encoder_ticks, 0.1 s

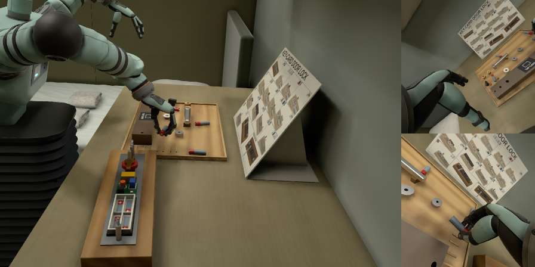R joints 113 77 -108 129 -149 79 -99, 503 -232 882, 0 1 -100, 96 -27 0, 9, tips 13 29 105, 20 50 106, 5 50 105. L joints 138 78 -82 139 127 -101 123, 384 132 1083, 0 0 -100, -100 0 0, 81, tips 13 10 103, 18 -89 104, 3 -90 105. Torso joints 167. Base. Camera 474 -1218 1327, 13 90 -41, 99 -12 5
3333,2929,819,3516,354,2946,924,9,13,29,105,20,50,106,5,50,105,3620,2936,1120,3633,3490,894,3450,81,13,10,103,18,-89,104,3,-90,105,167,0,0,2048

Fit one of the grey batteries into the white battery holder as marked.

3366,2978,814,3522,385,3092,991,0,14,42,100,19,45,104,5,43,103,3619,2936,1120,3633,3488,894,3449,81,13,10,103,18,-89,104,3,-90,105,167,0,0,2048
